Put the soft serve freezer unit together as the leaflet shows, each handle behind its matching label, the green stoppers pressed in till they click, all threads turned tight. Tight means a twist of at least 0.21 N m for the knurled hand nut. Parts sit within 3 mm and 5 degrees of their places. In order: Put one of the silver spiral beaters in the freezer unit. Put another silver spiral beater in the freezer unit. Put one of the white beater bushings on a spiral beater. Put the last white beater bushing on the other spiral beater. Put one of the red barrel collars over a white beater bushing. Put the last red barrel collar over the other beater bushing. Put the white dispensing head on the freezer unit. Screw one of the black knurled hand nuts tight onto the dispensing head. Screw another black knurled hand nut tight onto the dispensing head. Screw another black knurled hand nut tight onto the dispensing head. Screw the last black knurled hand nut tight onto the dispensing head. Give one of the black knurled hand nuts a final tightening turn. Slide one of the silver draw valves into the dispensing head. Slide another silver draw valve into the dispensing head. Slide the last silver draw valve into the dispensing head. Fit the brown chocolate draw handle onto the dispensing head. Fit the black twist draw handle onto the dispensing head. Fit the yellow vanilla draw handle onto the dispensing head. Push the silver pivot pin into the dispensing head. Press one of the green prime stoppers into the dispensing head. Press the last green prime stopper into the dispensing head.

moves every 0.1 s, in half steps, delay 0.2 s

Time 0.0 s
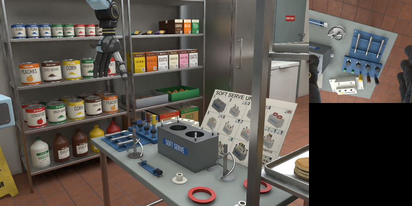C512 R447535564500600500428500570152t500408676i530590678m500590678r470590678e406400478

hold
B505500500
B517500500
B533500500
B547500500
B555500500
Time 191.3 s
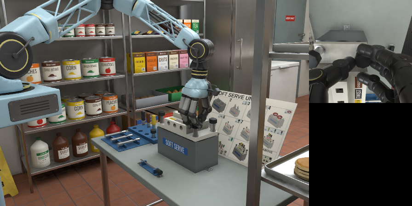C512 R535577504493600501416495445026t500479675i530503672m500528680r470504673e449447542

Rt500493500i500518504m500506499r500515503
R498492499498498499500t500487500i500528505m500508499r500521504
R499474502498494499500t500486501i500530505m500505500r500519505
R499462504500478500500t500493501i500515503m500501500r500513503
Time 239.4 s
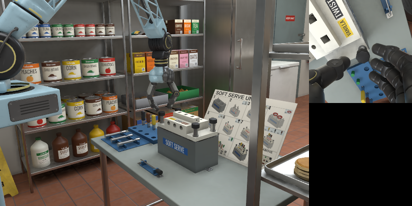C512 R504570549501600500400501492038t500468676i530529678m500529678r470529678e460412489

hold
hold
R498518499
R496536499501498503500t500501500i500498500m500498500r500499500
R496540499t500505500i500495500m500495500r500495500
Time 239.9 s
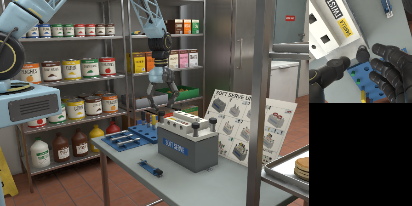C512 R504570549501600500400501493038t500468676i530529678m500529678r470529678e460412489

R498530499t500508500i500491500m500491500r500492500
R496514499t500510500i500489500m500498500r500490500
R498506499t500511500i500495500m500501499r500489500
Rt500499500i500495500r500495500
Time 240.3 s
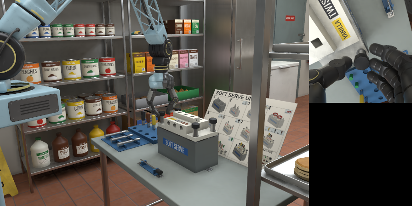C512 R503577549499600500400499492029t500474676i530523678m500526679r470524678e463415491

Ri500496500r500496500
R498502499500506500500t500510496i500494498m500492498r500497498
R500500500500540500500t500523491i500490496m500487497r500491496
R500500500500578500500t500530486i500487494m500483495r500488494
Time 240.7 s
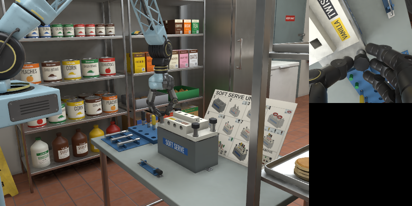C512 R503577549500600500400500492030t500475676i530516678m500528678r470516678e463416491

R496500500500598500500t500527487m500482495
R495498502500604500500t500526488m500480494r500494498
R494498504500604500500r500498500e460492549
R493498506500604500500
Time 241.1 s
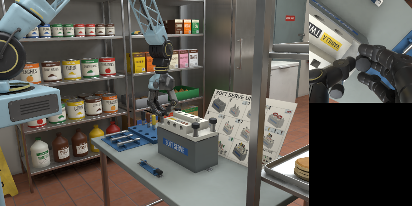C512 R504577548500600500410499544024t500480675i530504673m500528678r470505672e460415496

R493498508500602500500m500479494
R495498509498604499500
R496498511498604499500
R498498512499604497500
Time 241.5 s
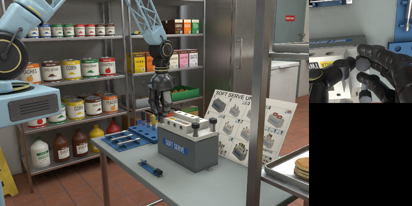C512 R504577548499600501463499593024t500480675i530503672m500528678r470504673e453414504

R498498512501602498500
R499498513501602498500i500500501
R502498511500604500500e460510549
R504498512500604500500
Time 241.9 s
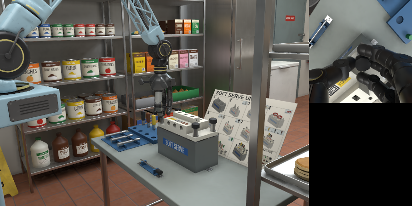C512 R503577547500600500534500594024t500480675i530502672m500527678r470504673e446414512

R505498510500604500500
R506498511501602498500
R507498509500594500500
R507498509500584500500
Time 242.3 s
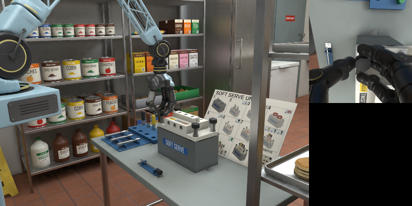C512 R502577548500600500588500547024t500480675i530503673m500527678r470504673e439415521

R508498507500580500500
R509498510499580497500t500527487m500482495
R510498508499580497500e469520541
R512498509501576498500e471520540
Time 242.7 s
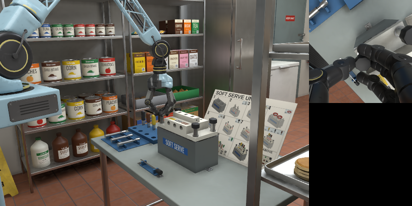C512 R502577548499600500599501490024t500480675i530503673m500527678r470504673e433417527

R512500507500560500500m500481494e480516529
R513500505501542498500e489512517
R515498506501530498500e490510513
R515498506501528498500t500525488e493510512
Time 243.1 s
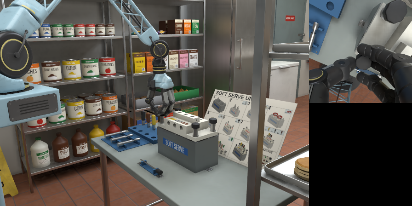C512 R501577548499600499585500447024t500481675i530503673m500528679r470504673e428420534

R502502501500494500500
R501502498
Rm500479494
Rt500524488i500498499m500476493r500498500
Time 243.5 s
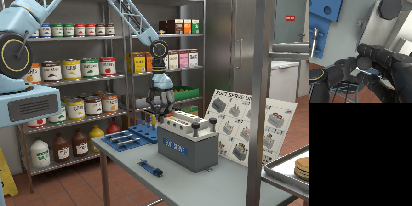C512 R501577549500600499582500443024t500483674i530503673m500530679r470504673e426421536

hold
R505502498500504500500
R505502498500516500500
R505502498499526502500
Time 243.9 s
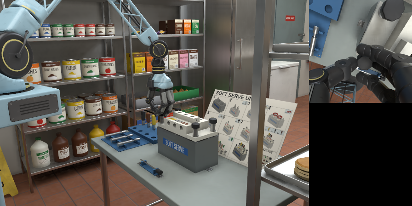C512 R501577549500600499582500443024t500483674i530501672m500530679r470502673e426421535

R506502496501532503500
R506500496502528501500
hold
R508500497500506500500
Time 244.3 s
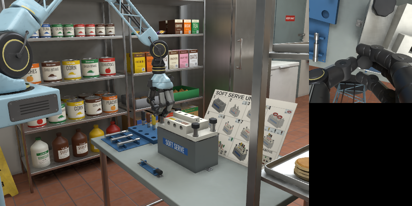C512 R501578549499600499571500429023t500484674i530500672m500530679r470502673e425422537

R508500497
hold
R508500497500506500500
R508500497500518500500
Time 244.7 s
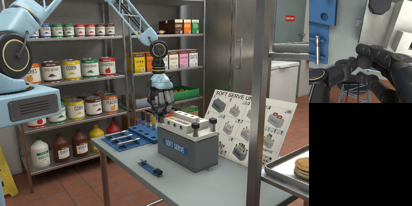C512 R501578549499600499568500427023t500484674i530500672m500530679r470502673e424422538

R508500497500522500500t500522489i500502501
R508500497501516498500
hold
hold
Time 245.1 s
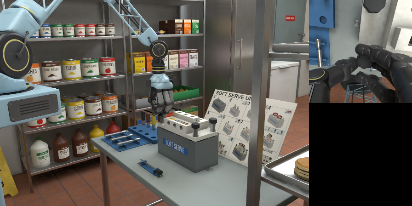C512 R500578549499600499561500421022t500485674i530499671m500530679r470502673e424423538

Rt500518491m500479494r500501500
R508498495t500508497i500501500m500491498
Rt500499500m500500501r500501500
Rm500501500
Rr500501500
Rt500501499i500503501m500502499
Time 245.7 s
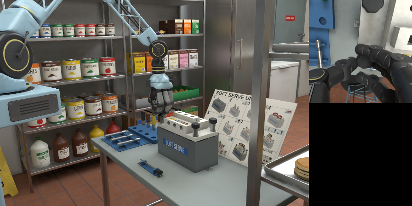C512 R501577549499600499560500420024t500483674i530499671m500530679r470502673e423423539

R505500498t500501499i500505501m500503500r500503500
R505496498500500500500t500496499i500514503m500506500r500510502
R503482497500496500500t500490500i500524505m500507500r500520504
R500466500500488500500t500496501i500524506m500500499r500513504
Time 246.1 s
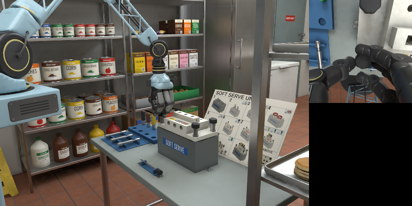C512 R501577548500600499559500419029t500479675i530500671m500532679r470504672e423423538

R492464503500464500500t500495501m500501500r500512503
R484474509500440500500r500508502
R471488514500424500500m500501500r500507501
R456494519500420500500m500499499
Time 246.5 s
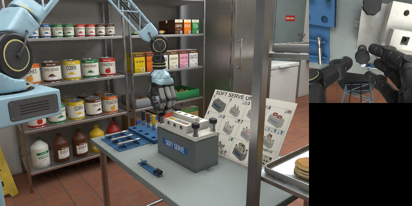C512 R501572549500600499568500427040t500473675i530525677m500536678r470520677e422419535

R440500526500420500500m500498499e486476480
R429508533499420502500m500497499e482480486
R423514537499420502500m500497500
R423516537500420500500m500497500
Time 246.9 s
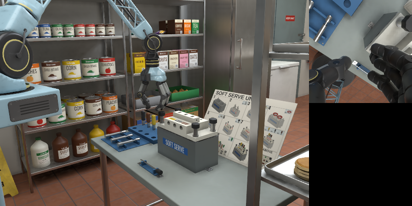C512 R493571552500600499597500474041t500471676i530527678m500535678r470527678e421413530

R430516531502420501500m500497500
R440516528502420501500m500497500
R451522522499420502500m500497500
R457526522499420502500m500497500
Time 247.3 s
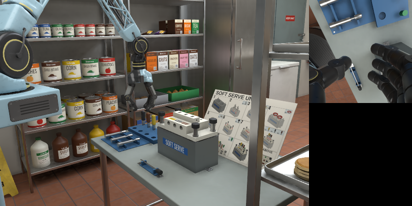C512 R477574560501600499595500531038t500471676i530527678m500532678r470527678e418410527

R460532519500420500500m500497500
R464536516502420501500
R466542515501420503500
R473548513499420502500
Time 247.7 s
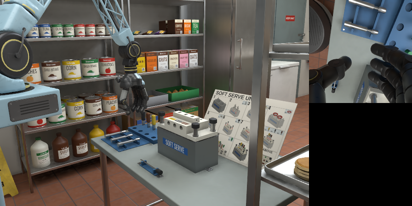C512 R468579565501600499563500578035t500471676i530527678m500529678r470527678e421411526

R479554511500420500500
R479558509502420501500
R484562507502420501500
R490566505500422500500
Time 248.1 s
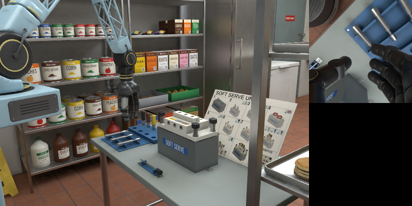C512 R462589567500600499509501600034t500471676i530527678m500528678r470527678e428416528

R492564503500432500500
R495554502502444501500
R497538501502460501500
R498526499500474500500
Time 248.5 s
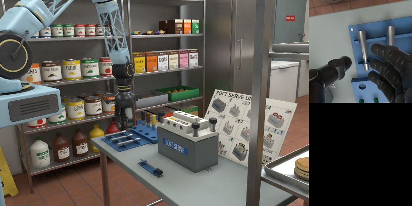C512 R459602569500600499456501590034t500471676i530527678m500528678r470527678e437425532

R500512500500488500500
R500504500
hold
hold
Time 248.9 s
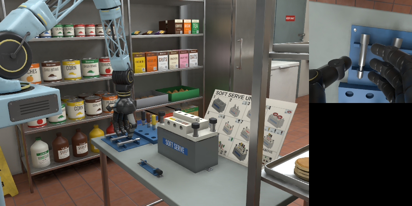C512 R459608569500600499438501578034t500471676i530527678m500528678r470527678e442430534

R497516503501498498500
R496532505
R494548504500498500500
R497550503t500501500i500499500r500499500
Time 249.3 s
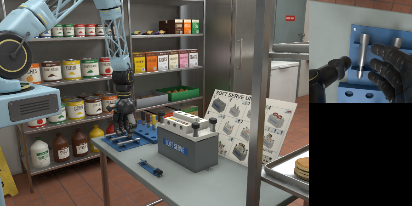C512 R459609569500600500438500578034t500471676i530527678m500528678r470527678e441430535

R499542502t500505500i500496500m500496500r500495500
R500528500t500508500i500492500m500492500r500492500
R498514499t500511500i500490500m500490500r500490500
R500504500t500510500i500497500m500489500r500490500
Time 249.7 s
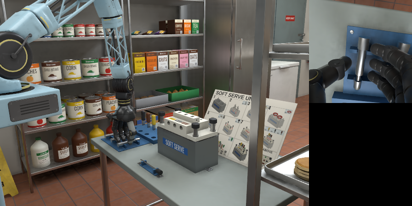C512 R458618570500600500437501578032t500472676i530526678m500527678r470526678e443438540

Rt500501499i500500499m500501500r500501500
Rt500509495i500495497m500499498r500498498
Rt500519490i500488496m500493496r500493496
Rt500524488i500486495m500490495r500489495
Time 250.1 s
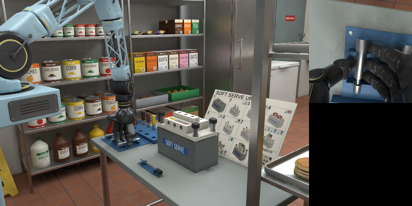C512 R458620570500600500437501578015t500479676i530522678m500518678r470517678e443440541

R501496498t500522489i500485495m500490496
R507482488t500523489i500483494m500488496r500489496
R517466472
R538452440t500522490r500488496
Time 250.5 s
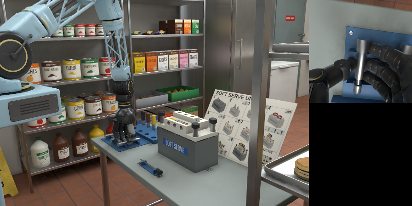C512 R458620570500600500437501578012t500482674i530521677m500518676r470516676e444440541

R556448412503502499500
R565446392
R568448387500502500500e543448407
R569448389500504500500
